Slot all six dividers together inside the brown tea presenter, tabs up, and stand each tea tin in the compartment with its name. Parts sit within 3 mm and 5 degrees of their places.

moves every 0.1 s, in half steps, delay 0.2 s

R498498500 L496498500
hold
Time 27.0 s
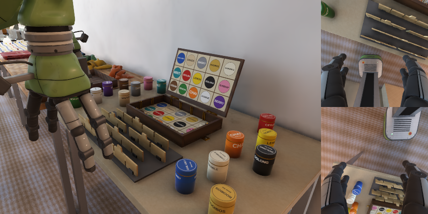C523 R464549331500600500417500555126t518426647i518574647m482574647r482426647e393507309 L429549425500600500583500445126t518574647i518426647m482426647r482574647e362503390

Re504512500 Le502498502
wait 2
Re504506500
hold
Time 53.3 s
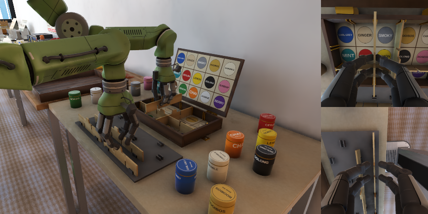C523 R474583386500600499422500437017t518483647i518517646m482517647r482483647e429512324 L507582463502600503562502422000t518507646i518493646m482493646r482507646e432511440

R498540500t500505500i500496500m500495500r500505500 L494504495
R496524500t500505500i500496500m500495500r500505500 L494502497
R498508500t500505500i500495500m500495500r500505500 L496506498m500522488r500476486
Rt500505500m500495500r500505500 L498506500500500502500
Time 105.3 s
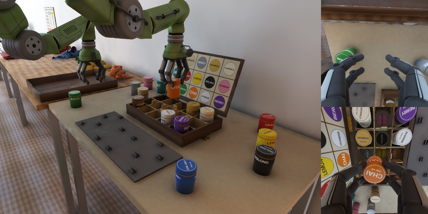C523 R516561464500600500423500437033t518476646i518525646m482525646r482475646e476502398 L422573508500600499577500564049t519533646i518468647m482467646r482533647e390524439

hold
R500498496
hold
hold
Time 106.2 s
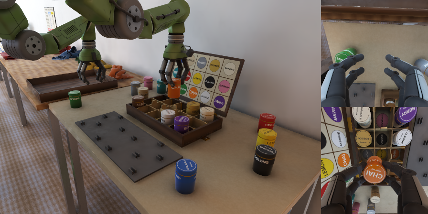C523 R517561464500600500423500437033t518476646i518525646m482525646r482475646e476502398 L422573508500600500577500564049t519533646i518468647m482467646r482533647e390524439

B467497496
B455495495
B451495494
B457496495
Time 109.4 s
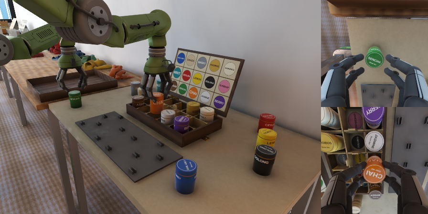C523 R500572447500600500422500437033t519476646i518524646m482525646r482475646e460503381 L405578490500600499578501562050t519533646i518468647m482467646r482533647e373525421

R500534498 L500522498t500496500i500505500m500505500r500495500
R498522498 L500518498r500495500
R498512496 L498510498t500496500i500505500m500505500r500495500
R498506496t500509498i499488497m499488497r499512497 L498504498t500496500i500505500m500504500r500495500
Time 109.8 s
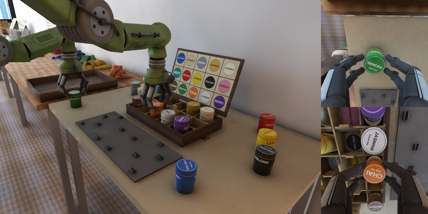C523 R500581447500600499422499437033t519476646i518525646m482525646r482475646e460503382 L405584490500600499578501562046t519531646i518470647m482469646r482531647e373525420

R500502498t500503499i500496499m500496499r500504499 Lt500496500i500505500m500504500r500495500
R500502498t500499500i500501500m500501500r500499500 Lt500501500i500501500m500504500r500500499
Rt500499500i500501500m500501500 Lt499500500i500501500m500501500r500499500
Rt500498500i500501500m500501500r500498500 L500496498t500495499i500508498m500506499r500492498
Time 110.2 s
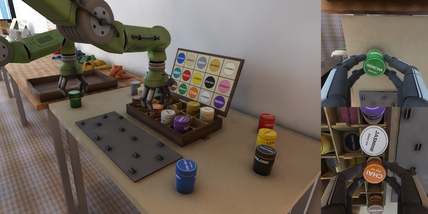C523 R500583447500600500422500437034t519475646i518525646m482525647r482475646e460503382 L405585490500600500578500562038t519527646i518474647m482474646r482526647e373525420

Rt500497500i500502500m500502500r500498500 L500474498t500490498i500513496m500511497r500485496
R498498496t500497500i500502500m500503500r500497500 L502448498r500486496
R498484496i500502500 L509416495i500514496m500512496
R498470496 L519402490t500491497i500515495m500513496r500486496
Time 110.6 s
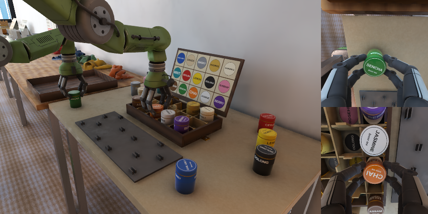C523 R500583447500600500422500437039t519473646i518527646m482527647r482473646e461503383 L405584490500600500578500562036t519526646i518475647m482475646r482525646e373525420

R500454498 L548408480t500490497i500517495m500515495r500484495
R501450492t499497500i500503500m500502500r500497500 L577432469t500489497r500483495
R507464463t499496500i500504500m500503500r500496500 L598462463i500517495
R517486427 L606484459
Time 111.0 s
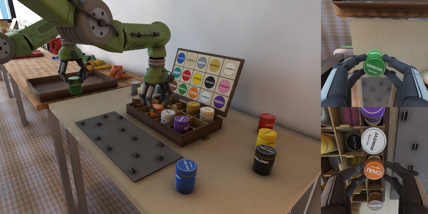C523 R499578447500600500422500437042t519471646i518529647m482530647r482471646e460504381 L409567489500600500578500562034t519525646i518475646m482476646r482525646e375523422

R523498400 L610496456
R524498386 L610496456500498500500
R525500380 L610498456
R525500380 L608498456
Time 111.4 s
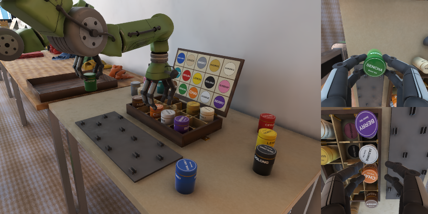C523 R502574435500600500422500437050t518467646i518533646m482532647r482467646e458509371 L430562482499600500578501562034t519525646i518475646m482476646r482525646e382521425

R527500382 L608498458
R527500382 L610498460
R525498382 L610498460
R525498382 L610498458
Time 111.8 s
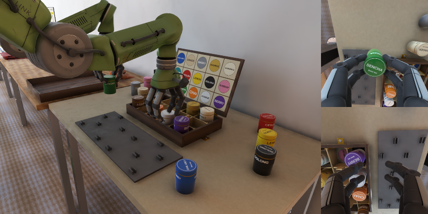C523 R508573411500600501422501437050t518467646i518533646m482533647r482467646e453515356 L453562473498600500578501563034t519525646i518475646m482476646r482524646e394519428

R525500382 L608496458500498496500
R525500382 L604496459
R525498382 L587496466
R524498386 L564500476
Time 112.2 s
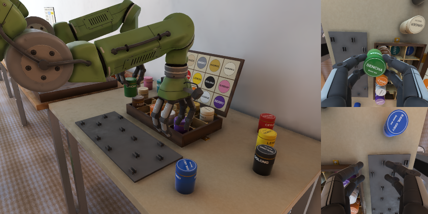C523 R513573388500600501422500437050t518467646i518533646m482533647r482467646e449517345 L475562465498600500578501563034t519525646i518475646m482476646r482524646e408513430

R521498405 L533514487
R515500429 L510530497
R506510460 L498534502
R499518486 L496526502
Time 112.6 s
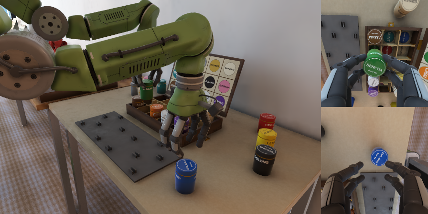C523 R518573366500600501422500437050t518467646i518533646m482533647r482467646e446518339 L490563459499600500577501563034t519525646i518475646m482476646r482524646e419507430

R498514500 L496514502
hold
hold
hold
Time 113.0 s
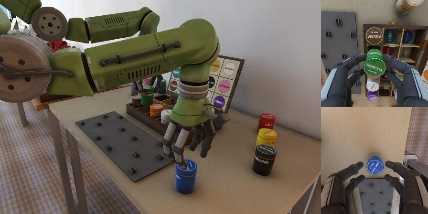C523 R520575361500600500422500437050t518467646i518533646m482533647r482467646e446518338 L490569459500600500577500564034t519525646i518475646m482476646r482524646e418507430

hold
hold
R496498500 L498498498
R494500501
hold
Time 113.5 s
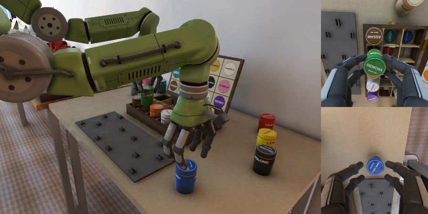C523 R520576361500600500422500437050t518467646i518533646m482533647r482467646e446518338 L490569460500600500577500564034t519525646i518475646m482476646r482524646e418507430

hold
hold
R496512500 L492504497
R494526499 L490508497
R494536499 L492510497
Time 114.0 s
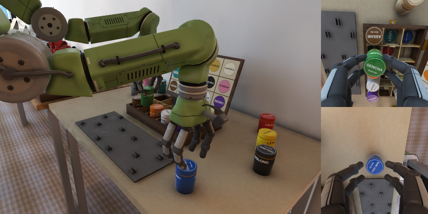C523 R519576361500600500422500437050t518467646i518533646m482533647r482467646e445518338 L490569459500600500577500564034t519525646i518475646m482476646r482524646e418507430

R496534500t500502500i500497500m500497500r500502500 L496510498
R498528500t500505500i500495500m500495500r500505500 L496522498
R498520500m500495500 L496538500
R498510500t500505500i500495500m500495500r500505500 L496546500
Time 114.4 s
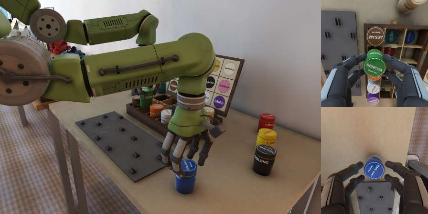C523 R519582361500600500422499437049t518467646i518533646m482532647r482467646e445520337 L489571459500600500577500564034t519525646i518475646m482476646r482524646e417508430

R498504500t500505500i500495500m500495500r500505500 L498544500
R498500500t500505500i500495500m500495500r500505500 L498532500
Rt500499500i500501500m500500499r500501500 L496522500
Rt500504499i500493498m500493498r500505499 L496512500
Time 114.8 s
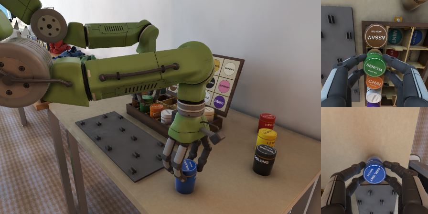C523 R519585361500600500422500437039t518473647i518527647m482527647r482473646e445520337 L489580459499600500577500564034t519525646i518475646m482476646r482524646e418508430

R498496500t500509497i500487496m500486496r500512496 L498508500t499492498i500513497m500511497r500487497
R498476500t500513496i500482495m500482495r500517495 L498504500t500497499i500504499m500504499r500496499
R498452500i500484495 Lt500501500i500499500m500499500r500501500
R496422504 L496502500t500501500i500499500m500499500r500501500
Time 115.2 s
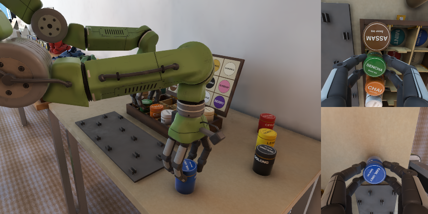C523 R519585361500600500422500437036t518474646i518526646m482525646r482474646e445520337 L489584459500600500577500564034t519525646i518475646m482476646r482524646e418508430

R493402511t500511497 Lt500502500i500499500m500498500r500502500
R481400530 Lt500502500i500498500m500498500r500502500
R467412549 L496498500t500503500i500498500m500498500r500503500
R453434570 L496484500i500498500
